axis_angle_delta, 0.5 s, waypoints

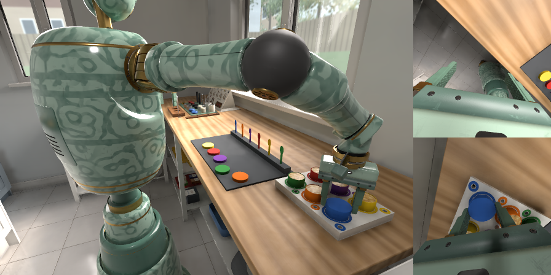R 264 -646 58, 1 0 -100, -17 98 0, 56. L 469 279 187, 0 0 -100, 0 -100 0, 110. Base. Camera -270 -686 419, 69 63 -36, 66 -75 -4

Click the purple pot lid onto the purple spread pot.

right position: 0.1 0.0 0.7; gripper: 7.1
left position: 0.0 0.0 0.0
base: 0.0 0.0 0.0
